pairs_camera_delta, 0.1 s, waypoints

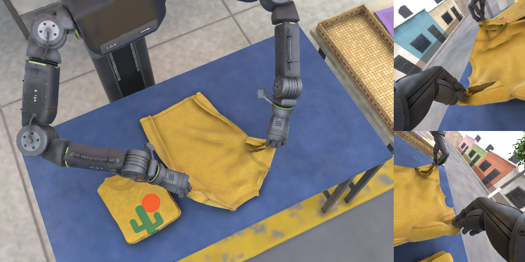R -42 171 1405, 19 45 87, 96 10 -26, 0, tips 13 44 103, 19 40 105, 1 45 107, -11 39 102, -23 40 92. L 238 40 1485, 0 56 83, 26 -80 54, 0, tips 13 -35 104, 18 -43 106, 3 -38 106, -10 -38 102, -23 -40 91. Base. Camera 2268, -4 -44 -90

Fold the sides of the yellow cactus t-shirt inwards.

R: position x=-31 y=+21 z=-9 rotation rx=-0.4 ry=-0.2 rz=-1.7 grip=+1 thumb thumb_x=+7 thumb_y=+37 thumb_z=-28 index index_x=-5 index_y=-24 index_z=-15 middle middle_x=+4 middle_y=-17 middle_z=-10 ring ring_x=+0 ring_y=+0 ring_z=+0 little little_x=+0 little_y=+1 little_z=+0 | L: position x=-1 y=+1 z=+0 rotation rx=+0.0 ry=+0.3 rz=+0.3 thumb thumb_x=+7 thumb_y=-40 thumb_z=-29 index index_x=-4 index_y=+27 index_z=-15 middle middle_x=+3 middle_y=+13 middle_z=-9 ring ring_x=+0 ring_y=+0 ring_z=+0 | base forward=+0 left=+0 turn_left=+0.0
